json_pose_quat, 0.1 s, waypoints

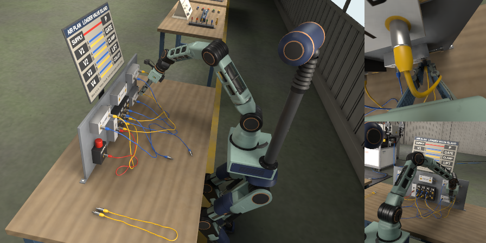R 634 -249 103, 50 0 -87, 1 -100 1, 12. Base. Camera 274 1144 955, 6 -81 -59, -98 -15 11
{"arm": {"position": [0.634, -0.249, 0.103], "rotation": [0.003, 0.966, 0.007, 0.259], "gripper": 0.012}, "base": [0.000, 0.000, 0.000]}

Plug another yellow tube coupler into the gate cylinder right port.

{"arm": {"position": [0.633, -0.248, 0.103], "rotation": [0.001, 0.966, 0.008, 0.258], "gripper": 0.027}}
